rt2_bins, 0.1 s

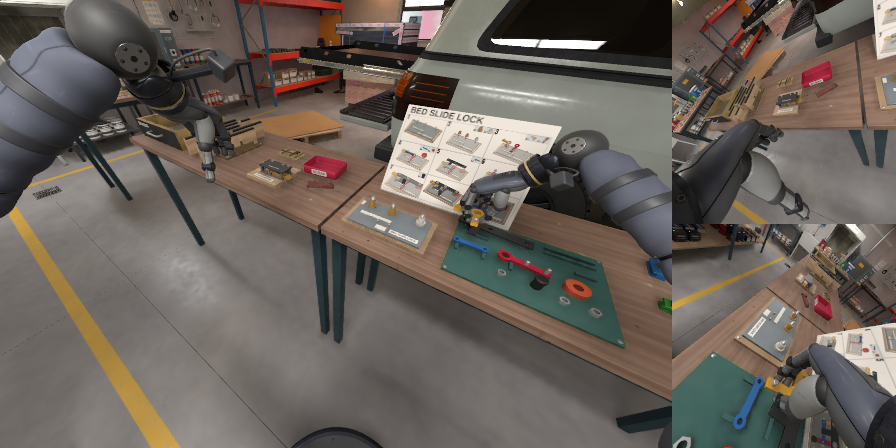R 561 -393 84, -4 1 -100, 62 79 -1, 11, tips 15 32 124, 24 57 126, 7 59 125, -10 43 56, -22 41 51. L 574 203 249, 0 0 -100, -100 0 0, 96, tips 15 12 123, 21 -106 124, 4 -106 125, -13 -107 122, -28 -104 102. Base. Camera 134 -5 452, 75 -5 -66, -6 -100 0

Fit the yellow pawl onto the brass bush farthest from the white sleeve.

0 137 145 129 128 128 128 255 128 128 128 128 128 128 128 128 128 128 128 128 128 128 128 128 128 128 128 128 128 0 128 128 128 128 128 128 128 128 128 128 128 128 128 128 128 128 128 128
